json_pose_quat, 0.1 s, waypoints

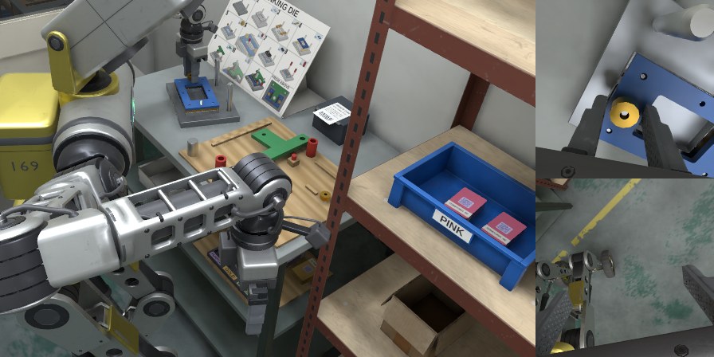R 275 -375 316, 0 0 -100, 0 -100 0, 110. L 262 653 66, 0 0 -100, 43 -90 0, 36. Base. Camera 153 -895 985, 19 74 -65, 98 -16 10
{"right": {"position": [0.275, -0.375, 0.316], "rotation": [0.000, 1.000, 0.000, 0.000], "gripper": 0.110}, "left": {"position": [0.262, 0.653, 0.066], "rotation": [0.001, -0.976, -0.219, 0.001], "gripper": 0.036}, "base": [0.000, 0.000, 0.000]}

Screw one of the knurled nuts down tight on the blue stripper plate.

{"right": {"position": [0.276, -0.374, 0.317]}, "left": {"rotation": [0.001, -0.855, -0.518, 0.001]}}
